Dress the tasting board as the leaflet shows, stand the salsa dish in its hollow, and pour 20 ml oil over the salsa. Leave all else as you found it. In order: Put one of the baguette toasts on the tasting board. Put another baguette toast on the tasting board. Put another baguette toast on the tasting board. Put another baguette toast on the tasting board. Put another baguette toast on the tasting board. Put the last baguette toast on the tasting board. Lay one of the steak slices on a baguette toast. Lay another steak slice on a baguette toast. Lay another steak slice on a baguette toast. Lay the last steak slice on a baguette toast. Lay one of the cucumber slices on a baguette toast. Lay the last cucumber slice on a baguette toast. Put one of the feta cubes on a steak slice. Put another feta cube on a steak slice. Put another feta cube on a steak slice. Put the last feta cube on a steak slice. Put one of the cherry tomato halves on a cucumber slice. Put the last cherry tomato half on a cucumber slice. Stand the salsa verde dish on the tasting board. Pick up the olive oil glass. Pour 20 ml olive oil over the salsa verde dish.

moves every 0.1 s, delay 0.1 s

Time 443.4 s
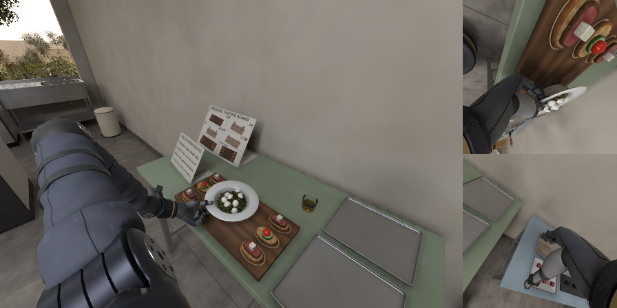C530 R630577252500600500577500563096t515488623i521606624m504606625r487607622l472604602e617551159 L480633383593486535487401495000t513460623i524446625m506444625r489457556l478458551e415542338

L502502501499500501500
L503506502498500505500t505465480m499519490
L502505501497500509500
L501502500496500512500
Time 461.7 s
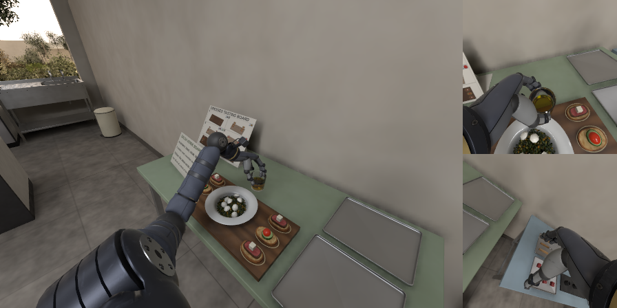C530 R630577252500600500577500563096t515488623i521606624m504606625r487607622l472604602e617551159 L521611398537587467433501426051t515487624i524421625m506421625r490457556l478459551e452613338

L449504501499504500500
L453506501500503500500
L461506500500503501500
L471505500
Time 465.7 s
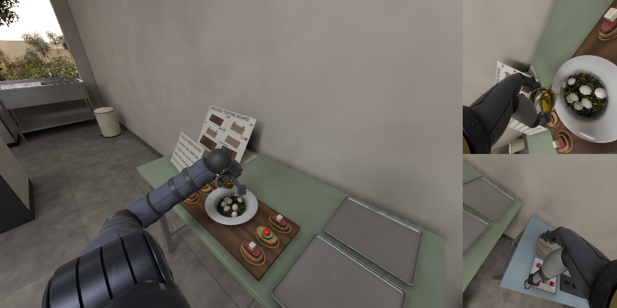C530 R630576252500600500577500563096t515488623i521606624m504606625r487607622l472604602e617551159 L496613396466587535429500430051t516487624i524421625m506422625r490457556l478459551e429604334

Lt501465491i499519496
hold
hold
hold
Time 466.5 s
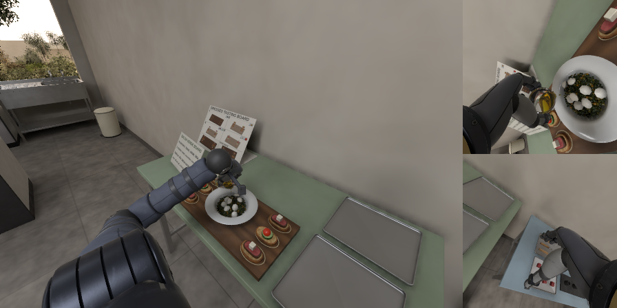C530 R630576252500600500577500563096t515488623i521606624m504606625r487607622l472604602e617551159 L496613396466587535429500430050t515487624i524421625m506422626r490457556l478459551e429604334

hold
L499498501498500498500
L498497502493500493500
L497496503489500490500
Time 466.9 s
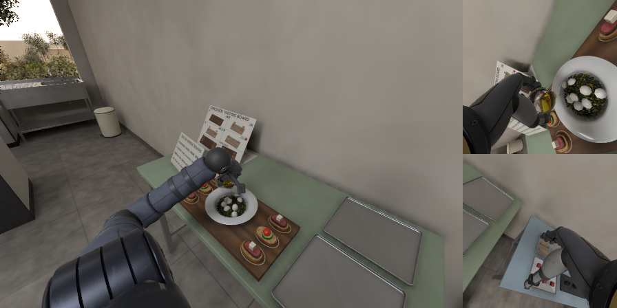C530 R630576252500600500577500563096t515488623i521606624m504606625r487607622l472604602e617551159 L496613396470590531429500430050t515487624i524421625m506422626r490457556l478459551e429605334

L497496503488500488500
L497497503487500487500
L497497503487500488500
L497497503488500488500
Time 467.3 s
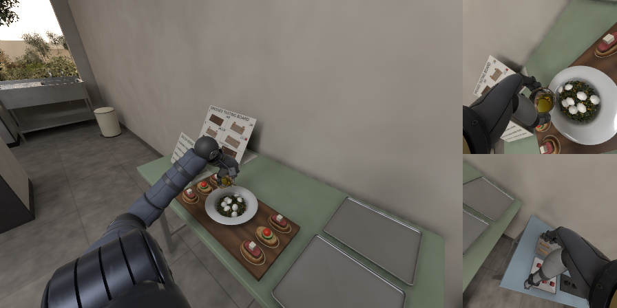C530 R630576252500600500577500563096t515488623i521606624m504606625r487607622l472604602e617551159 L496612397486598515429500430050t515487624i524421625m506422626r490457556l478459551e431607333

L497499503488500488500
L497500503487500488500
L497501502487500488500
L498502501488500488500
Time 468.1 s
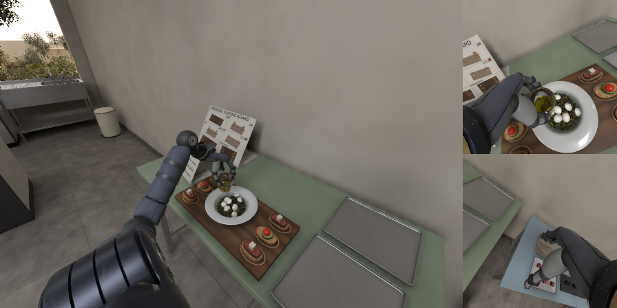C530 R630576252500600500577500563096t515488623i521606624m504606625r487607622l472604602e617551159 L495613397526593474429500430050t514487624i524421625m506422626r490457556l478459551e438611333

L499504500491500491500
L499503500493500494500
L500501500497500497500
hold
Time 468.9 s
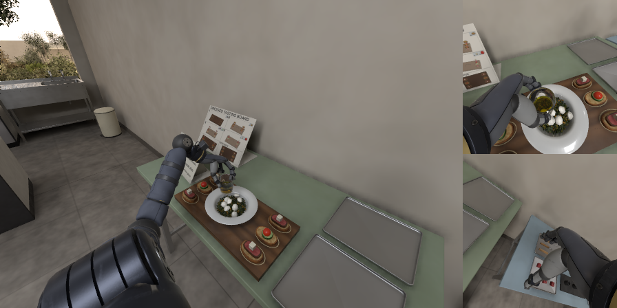C530 R630576252500600500577500563096t515488623i521606624m504606625r487607622l472604602e617551159 L496614397535587465429500430050t515487624i524421625m506422626r490457556l478459551e440613333

L500496500507500507500
L501495499510500510500
L502494499512500512500
L502495499513500512500
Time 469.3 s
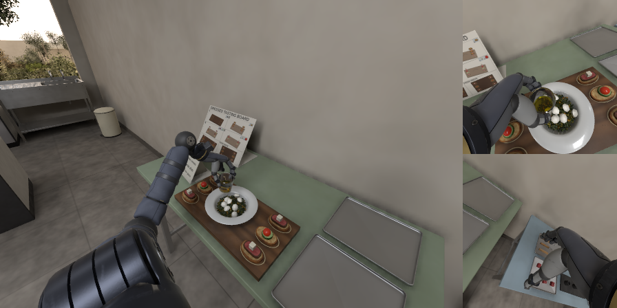C530 R630576252500600500577500563096t515488623i521606624m504606625r487607622l472604602e617551159 L496613398521595478429500430050t515487624i524421625m506422626r490457556l478459551e437611333

L501496498513500512500
L502497498513500512500
L502497498513500512500
L502498497512500513500
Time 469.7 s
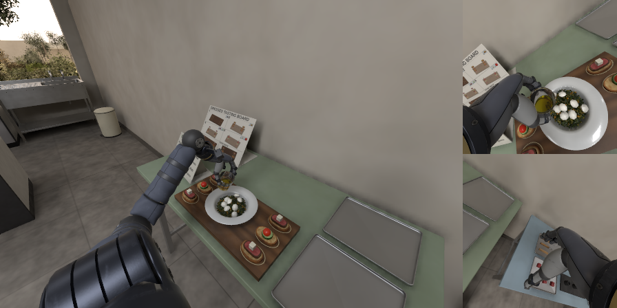C530 R630576252500600500577500563096t515488623i521606624m504606625r487607622l472604602e617551159 L496612398503600498429501430050t515487624i524421625m506422626r490457556l478459551e433608333

L502499497512500513500
L502500498511500511500
L502500498509500508500
L502500498507500506500
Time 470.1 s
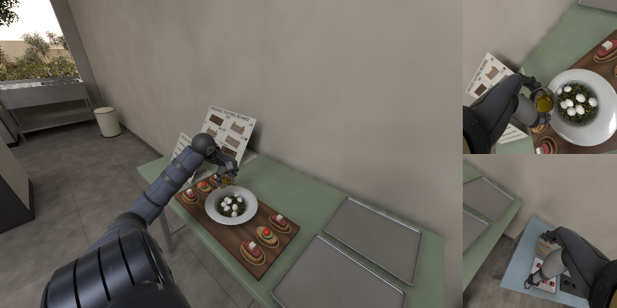C530 R630576252500600500577500563096t515488623i521606624m504606625r487607622l472604602e617551159 L496612397486598514429500429050t515487624i524421625m506422626r490457556l478459551e431606334

L501500498505500505500
L501501498504500505500
L501501499504500504500
L501501499504500504500
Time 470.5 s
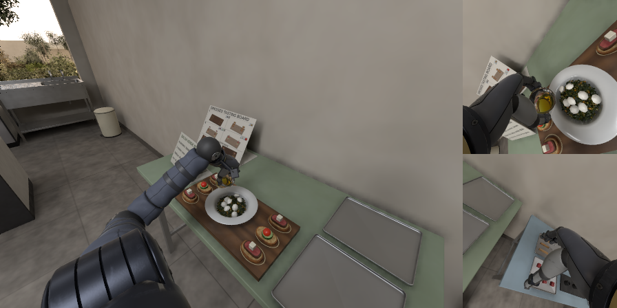C530 R630576252500600500577500563096t515488623i521606624m504606625r487607622l472604602e617551159 L496612397479595521429500429050t515487624i524421625m506422626r490457556l478459551e430605334

L501500498504500504500
L501500498504500504500
L501500499505500504500
L502501499505501504500
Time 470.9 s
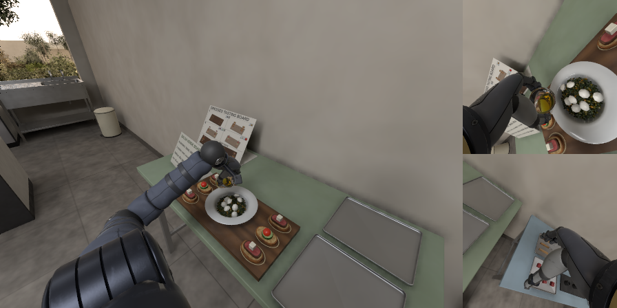C530 R630576252500600500577500563096t515488623i521606624m504606625r487607622l472604602e617551159 L496612397474593526429500429050t515487624i524421625m506422626r490457556l478459551e429604334

L502501498504501504500
L501501498504500504500
L501501498504500504500
L501501499504500504500
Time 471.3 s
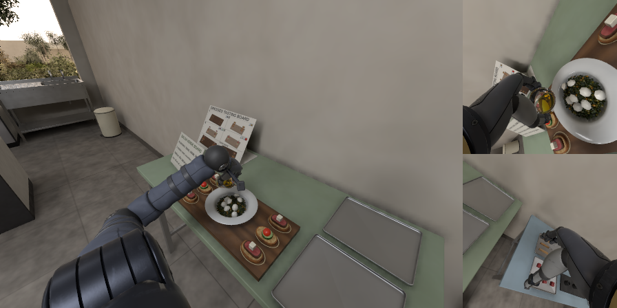C530 R630576252500600500577500563096t515488623i521606624m504606625r487607622l472604602e617551159 L497613396468589533429500430050t515487624i524421625m506422626r490457556l478459551e429603334

L501501499504500504500
hold
L500500499501500501500
hold
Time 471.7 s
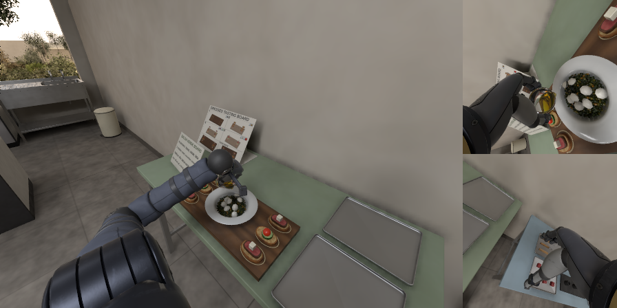C530 R630576252500600500577500563096t515488623i521606624m504606625r487607622l472604602e617551159 L497613396464586537429500430050t515487624i524421625m506422626r490457556l478459551e429603335

hold
hold
hold
hold
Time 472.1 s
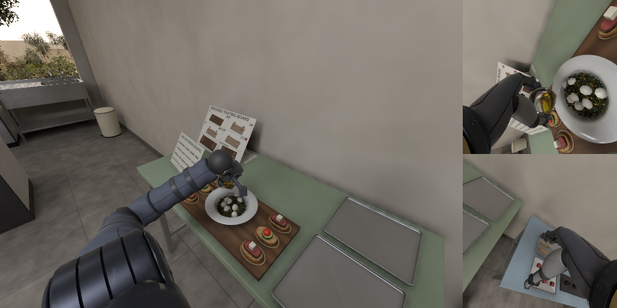C530 R630576252500600500577500563096t515488623i521606624m504606625r487607622l472604602e617551159 L497613396464586537429500430050t515487624i524421625m506422626r490457556l478459551e429603335

hold
hold
hold
hold
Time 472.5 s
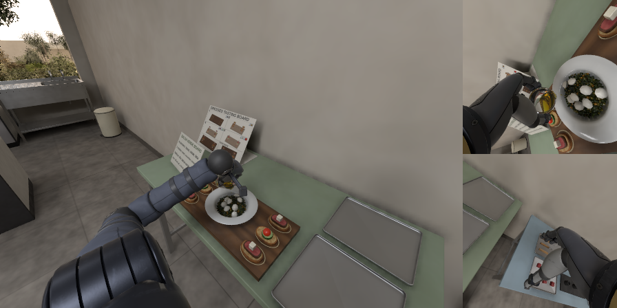C530 R630576252500600500577500563096t515488623i521606624m504606625r487607622l472604602e617551159 L497613396464586537429500430050t515487624i524421625m506422626r490457556l478459551e429603335

hold
hold
hold
hold
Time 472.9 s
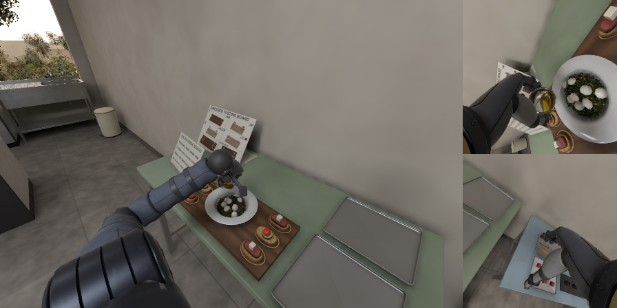C530 R630576252500600500577500563096t515488623i521606624m504606625r487607622l472604602e617551159 L497613396464586537429500430050t515487624i524421625m506422626r490457556l478459551e429603335

L500499500499500499500
L499497501495500495500
L497496503491500491500t504464491i497520496
L496496504488500489500
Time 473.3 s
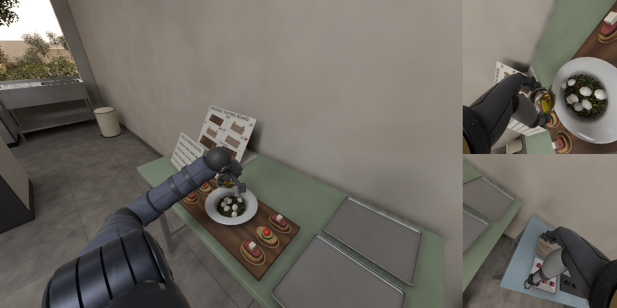C530 R630576252500600500577500563096t515488623i521606624m504606625r487607622l472604602e617551159 L496613396471591530429500430051t515487624i524421625m506422626r490457556l478459551e429604334

L496497503487500488500
L497497503487500487500
L497497503487500487500
L497498503487499487500
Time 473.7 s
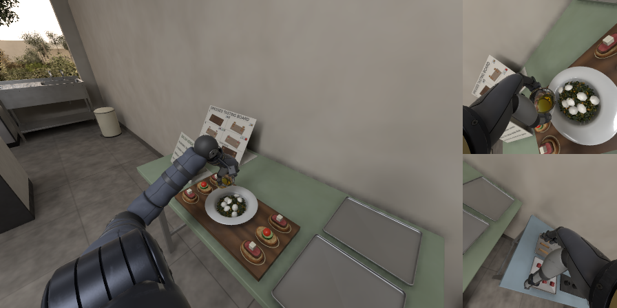C530 R630576252500600500577500563096t515488623i521606624m504606625r487607622l472604602e617551159 L496612397487598514429500430051t516487624i523421625m506422626r490457556l478459551e430606334

L497500503488499488500
L498501502488500488500t502464491
L498501502487500488500
L498501502487500487500
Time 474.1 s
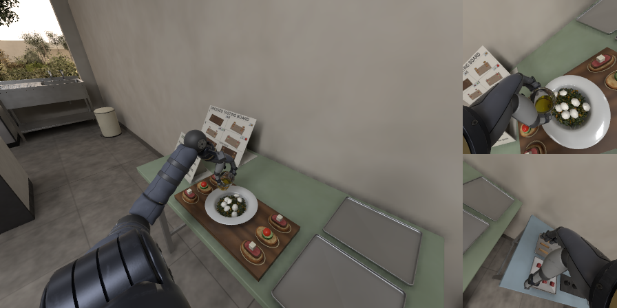C530 R630576252500600500577500563096t515488623i521606624m504606625r487607622l472604602e617551159 L496612398508599491429500430051t516487624i523421625m506422626r490457556l478459551e434609333

L498502501488500487500
L499504501487500488500
L499504501487500488500t501464491i499519496
L499504501489500489500
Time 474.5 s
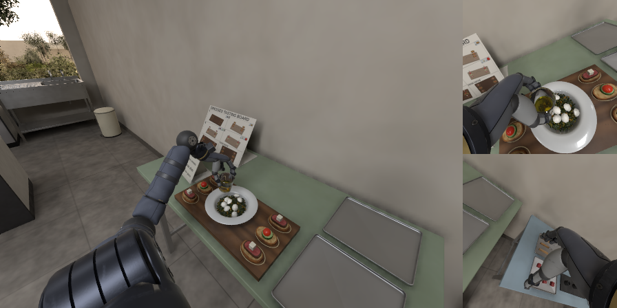C530 R630576252500600500577500563096t515488623i521606624m504606625r487607622l472604602e617551159 L496613397527592472429500430051t515487624i523421625m506422626r490457556l478459551e437611333

L499504500492500492500
L500502500495500496500
hold
hold
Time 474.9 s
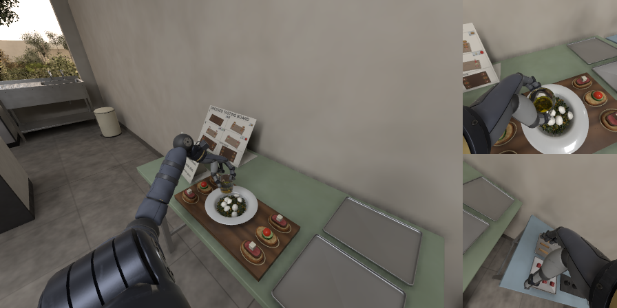C530 R630576252500600500577500563096t515488623i521606624m504606625r487607622l472604602e617551159 L496614397534587465429500430050t514487624i524421625m506422626r490457556l478459551e439612333

hold
hold
hold
L508498499
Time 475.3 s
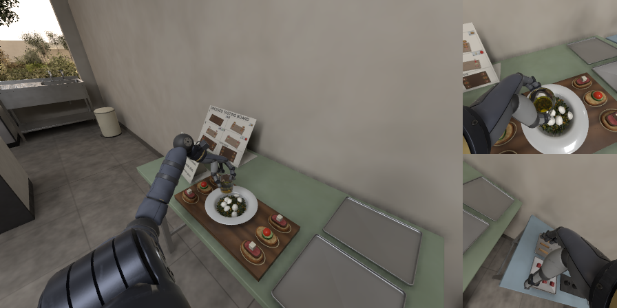C530 R630576252500600500577500563096t515488623i521606624m504606625r487607622l472604602e617551159 L496614397534587465429499430050t514487624i524421625m506422626r490457556l478459551e439612333

L517496499500499499500
L529495500500498499500
L538494500500497500500
L545494500500497500500
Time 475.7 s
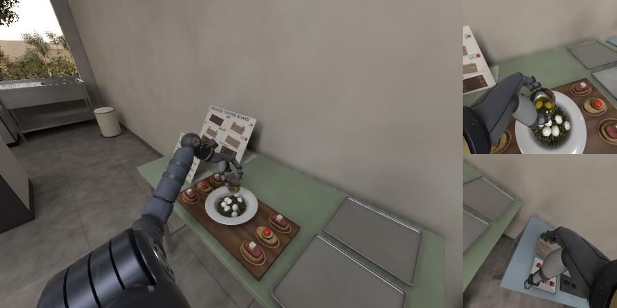C530 R630576252500600500577500563096t515488623i521606624m504606625r487607622l472604602e617551159 L506613397535587465430500428050t514487624i524421625m506422626r490457556l478459551e442612335

L548494500501497500500
L549495500501496500500
L549497499500496499500e531501507
L549498499500496499500e534501506
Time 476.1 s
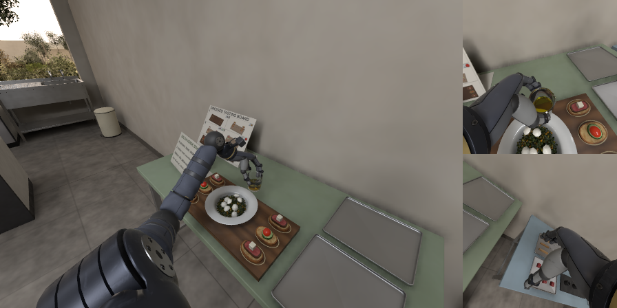C530 R630576252500600500577500563096t515488623i521606624m504606625r487607622l472604602e617551159 L529611397537587468434500424050t514487624i524421625m506422626r490457556l478459551e456611340

L549499500500496500500
L548499500500496500500t504464491
L549499499501496499500
L549500499501495499500
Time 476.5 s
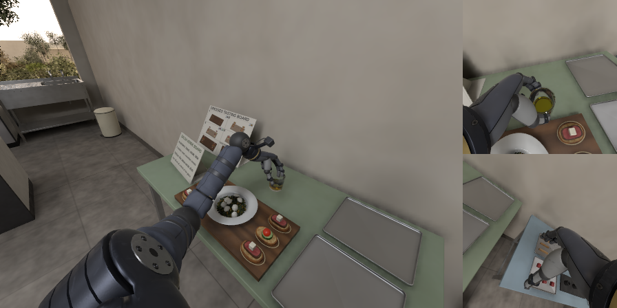C530 R630577252500600500577500563096t515488623i521606624m504606625r487607622l472604602e617551159 L551611397539587470439500421050t514487624i524421625m506422626r490457556l478459551e471610343

L548502500500495500500
L547507500500496500500
L546513499500496500500
L541522499501496500500
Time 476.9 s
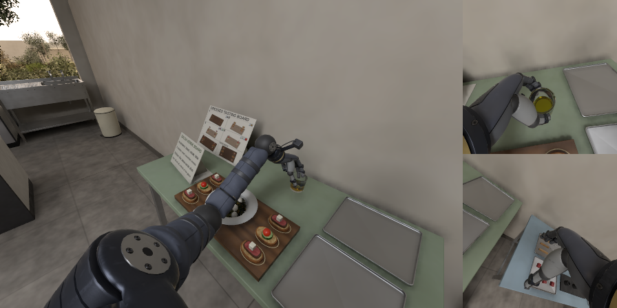C530 R630577252500600500577500563096t515488623i521606624m504606625r487607622l472604602e617551159 L572614398540587472444499417050t514487624i524421625m506422626r490457556l478459551e486608342

L535531500501496499500
L524539500500496499500
L514542500500497500500
L505539500500498500500
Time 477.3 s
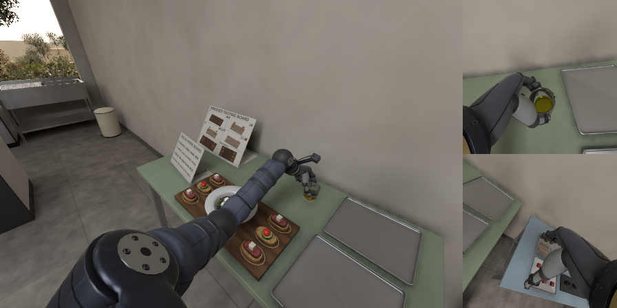C530 R630577252500600500577500563096t515488623i521606624m504606625r487607622l472604602e617551159 L583627398542587474448500415050t514487624i524421625m506422626r490457556l478459551e493610339

L501531499500498500500
L499520500
L499513500
L499510500
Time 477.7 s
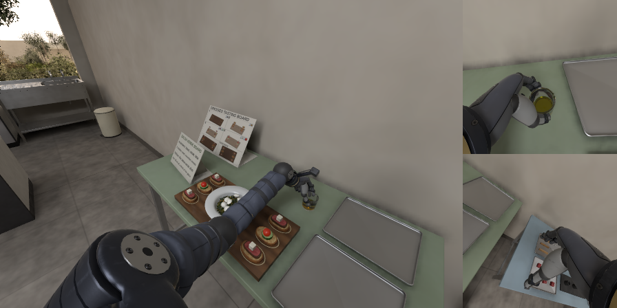C530 R630576252500600500577500563096t515488623i521606624m504606625r487607622l472604602e617551159 L584640398542587475449500414050t514487624i524421625m506422626r490457556l478459551e493613336

L500508499
L500504500
hold
hold
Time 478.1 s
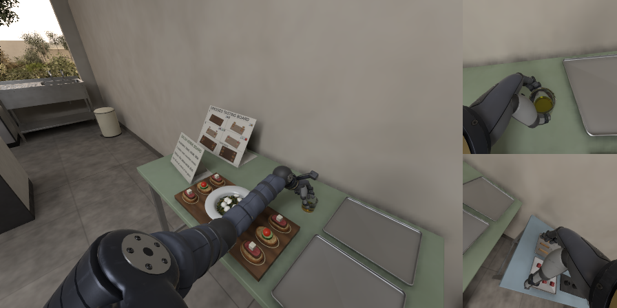C530 R630577252500600500577500563096t515488623i521606624m504606625r487607622l472604602e617551159 L585642398542587475450500414050t514487624i524421625m506422626r490457556l478459551e493614335

Lt503473495i498515498m500513497
Lt501491499i499505499m500504499
Lt500501500i500499500m500499500
Lt500502500i500498500m500498500
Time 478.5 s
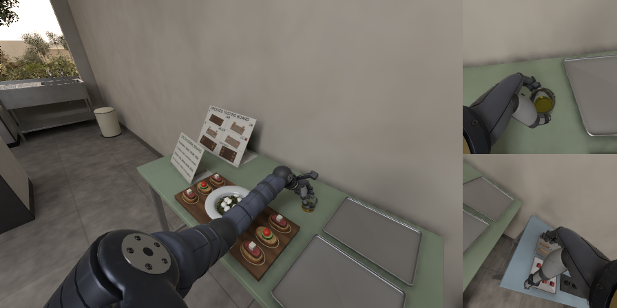C530 R630577252500600500577500563096t515488623i521606624m504606625r487607622l472604602e617551159 L585642398542587475450500414053t514489624i523420625m506421626r490457556l478459551e493614335

Lt500502500i500497500m500497500
Lt500503500i500496500m500496500
Lt500511499i500489500m500489499r500502504l500500503
Lt500513499i500486500m500486499l500501503
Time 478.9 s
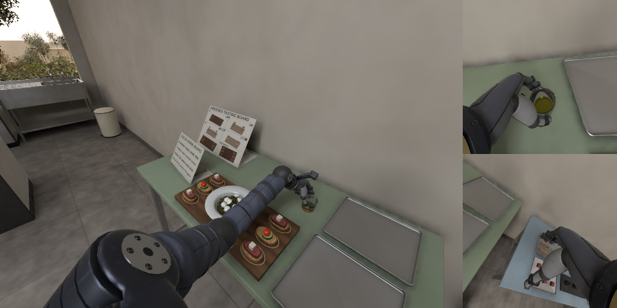C530 R630576252500600500577500563096t515488623i521606624m504606625r487607622l472604602e617551159 L585642398542587475450500414064t514494624i524414625m506415626r490457556l478459551e493614335

Lt501509500i500490500m500489500r500502507l501502506
Lr500500504l501501503
Lr500500504l500500503
Lt500499500m501500500l500500502
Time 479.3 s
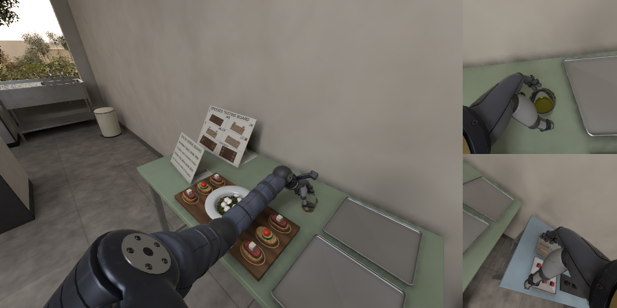C530 R630576252500600500577500563096t515488623i521606624m504606625r487607622l472604602e617551159 L584642398542587475450500414083t515503624i524404625m506404626r490459563l478460557e493614335

L499499500r500500502
L495490502r500500502
L490479505l501500501
L487468508r500501501
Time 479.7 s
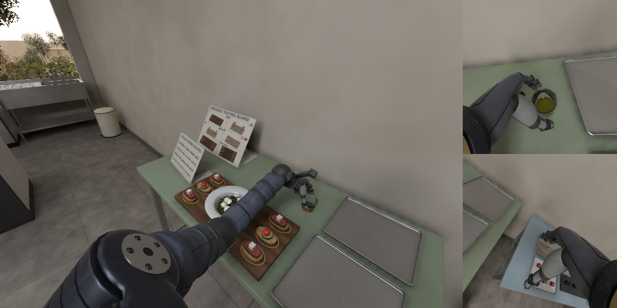C530 R630577252500600500577500563096t515488623i521606624m504606625r487607622l472604602e617551159 L583639398542587475450500414082t515502624i524404625m507404625r490459565l478460558e493614335

L486461509
L487458508
L489459506
L491462506
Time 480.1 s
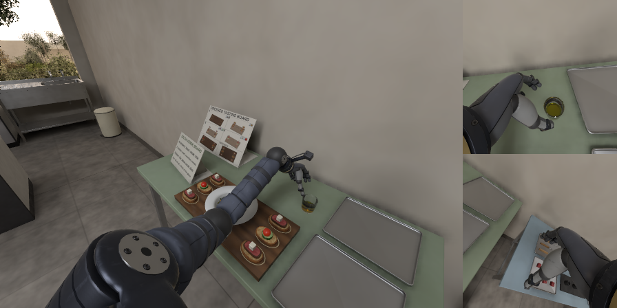C530 R630576252500600500577500563096t515488623i521606624m504606625r487607622l472604602e617551159 L577622402542587475450500414082t515502624i524404625m507404625r490460566l479460559e490610340

L492469505
L495482502
hold
hold
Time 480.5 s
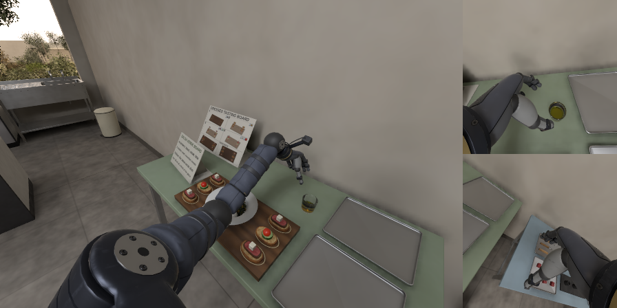C530 R630576252500600500577500563096t515488623i521606624m504606625r487607622l472604602e617551159 L574611403542587475450500414082t515502624i524404625m507404625r490460566l479460559e490605344

hold
hold
hold
L500501500
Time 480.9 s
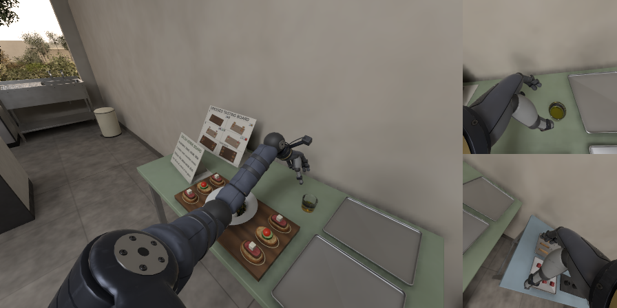C530 R630576252500600500577500563096t515488623i521606624m504606625r487607622l472604602e617551159 L574611403542587475450500414082t515502624i524404625m507404625r490460566l479460559e490605344

hold
hold
hold
hold
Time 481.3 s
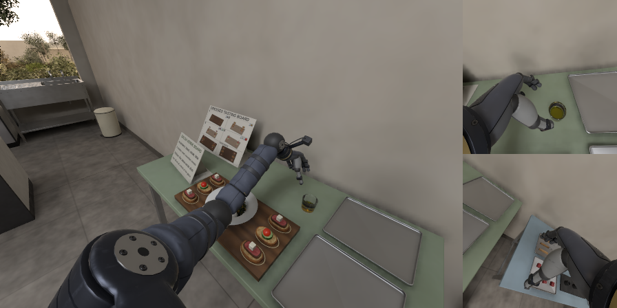C530 R630576252500600500577500563096t515488623i521606624m504606625r487607622l472604602e617551159 L575612403542587475450500414082t515502624i524404625m507404625r490460566l479460559e490605344

hold
hold
hold
hold
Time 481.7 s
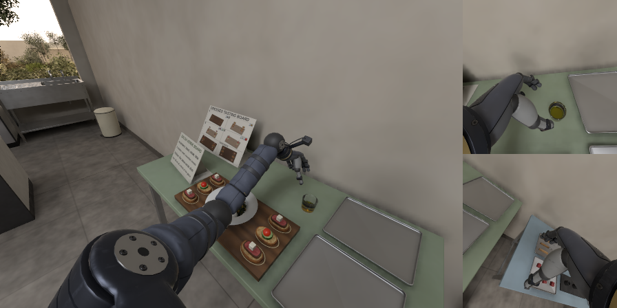C530 R630576252500600500577500563096t515488623i521606624m504606625r487607622l472604602e617551159 L575612403542587475450500414082t515502624i524404625m507404625r490460566l479460559e490605344

hold
hold
hold
hold
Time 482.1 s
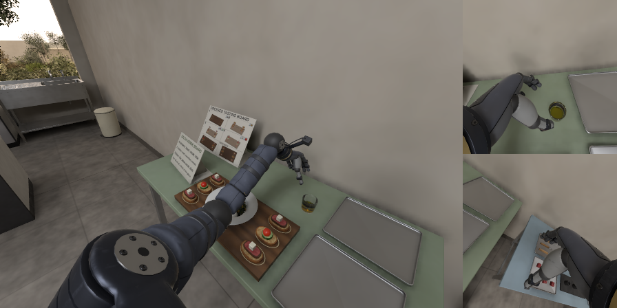C530 R630576252500600500577500563096t515488623i521606624m504606625r487607622l472604602e617551159 L575612403542587475450500414082t515502624i524404625m507404625r490460566l479460559e490605344

hold
hold
hold
